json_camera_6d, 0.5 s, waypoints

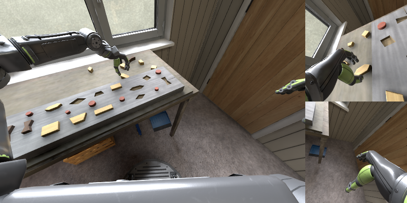R 459 9 332, 0 62 78, 12 -78 62, 96, tips 15 -12 123, 21 106 124, 4 106 125, -13 107 122, -28 104 102. L -174 -182 598, 0 63 78, -52 67 -54, 46, tips 15 -16 124, 24 -77 125, 6 -77 125, -10 -41 66, -21 -39 60. Base. Head -2 51. Camera 425, 0 -63 -78
{"right": {"position": [0.459, 0.009, 0.332], "rotation": [-0.992, -0.098, 0.074, 0.123, -0.779, 0.615], "gripper": 0.096, "thumb": [0.015, -0.012, 0.123], "index": [0.021, 0.106, 0.124], "middle": [0.004, 0.106, 0.125], "ring": [-0.013, 0.107, 0.122], "little": [-0.028, 0.104, 0.102]}, "left": {"position": [-0.174, -0.182, 0.598], "rotation": [0.857, 0.404, -0.320, -0.515, 0.668, -0.537], "gripper": 0.046, "thumb": [0.015, -0.016, 0.124], "index": [0.024, -0.077, 0.125], "middle": [0.006, -0.077, 0.125], "ring": [-0.010, -0.041, 0.066], "little": [-0.021, -0.039, 0.060]}, "base": [0.000, 0.000, 0.000], "head": [-0.041, 0.893]}

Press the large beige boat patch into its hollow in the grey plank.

{"right": {"position": [0.459, 0.009, 0.332], "rotation": [-0.992, -0.098, 0.073, 0.122, -0.779, 0.614], "gripper": 0.096, "thumb": [0.015, -0.012, 0.123], "index": [0.021, 0.106, 0.124], "middle": [0.004, 0.106, 0.125], "ring": [-0.013, 0.107, 0.122], "little": [-0.028, 0.104, 0.102]}, "left": {"position": [-0.174, -0.168, 0.617], "rotation": [0.862, 0.399, -0.314, -0.508, 0.671, -0.541], "gripper": 0.034, "thumb": [0.015, -0.022, 0.124], "index": [0.024, -0.070, 0.125], "middle": [0.006, -0.070, 0.125], "ring": [-0.010, -0.041, 0.066], "little": [-0.021, -0.039, 0.059]}, "base": [0.000, 0.000, 0.000], "head": [-0.041, 0.893]}
